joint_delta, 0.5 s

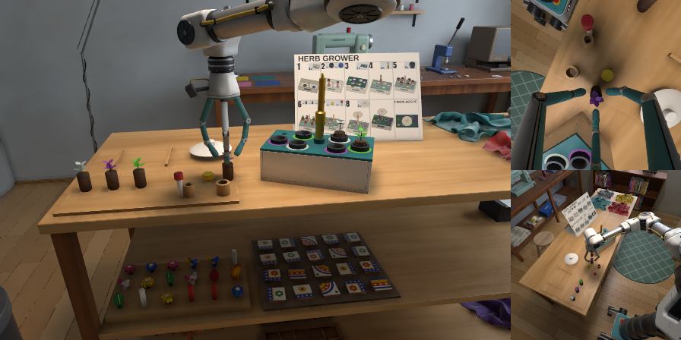R joints 56 56 -77 104 68 -80 48, 532 -316 80, 0 0 -100, 100 0 0, 46, tips 0 -30 199, 26 14 199, -26 15 199. Torso joints 506. Base. Camera -301 -303 408, 91 -9 -41, -11 -99 -2

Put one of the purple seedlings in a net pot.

R481488494479482522496499t500499500i500500500m500500500 B500500500
